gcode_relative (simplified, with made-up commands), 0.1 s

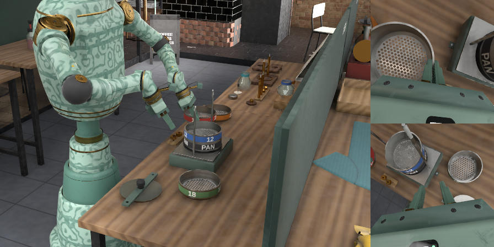R 434 -77 216, 38 33 -86, 63 -77 -2, 38. L 401 300 90, 50 8 -86, 17 -99 0, 4. Base. Camera 1080 -1500 888, -35 85 -39, 92 39 2

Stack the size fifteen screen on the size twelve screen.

T2 G91 G1 X1.4 Y-8.4 Z20.2 A0.0 B0.0 C0.0 S0.0
